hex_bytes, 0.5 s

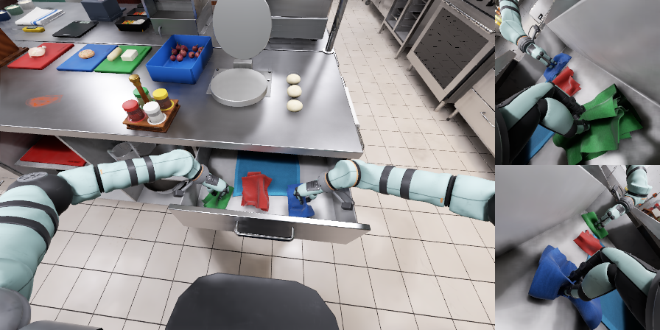R 181 628 282, -1 100 0, -99 -1 11, 2, tips 12 24 106, 20 37 104, 2 40 106. L -108 628 303, 1 100 0, -99 1 11, 2, tips 12 -24 105, 21 -38 104, 4 -41 105. Base. Head 6 46. Camera 1325, -1 82 57, 100 2 0

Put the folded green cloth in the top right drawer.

8058057BD90A803802FFF800800800800800800800800800800800800800800800FEB800800800800800800800800800800800800800800
